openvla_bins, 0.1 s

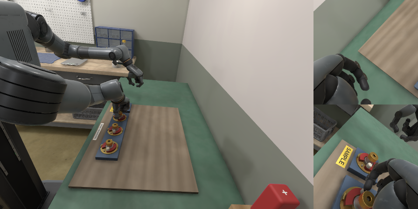R -191 51 791, -10 85 52, 17 -50 85, 19, tips 17 22 108, 26 71 109, 6 44 74, -13 41 66. L -134 -117 971, -10 86 51, -96 -21 17, 5, tips 17 -31 107, 25 -62 109, 6 -43 74, -13 -40 67. Base. Camera 512, 10 -86 -51

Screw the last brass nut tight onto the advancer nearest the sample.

129 129 128 129 115 121 51 128 128 128 128 128 128 128 128 128 128 128 128 128 128 128 128 128 128 13 128 128 128 128 128 128 128 128 128 128 128 128 128 128 128
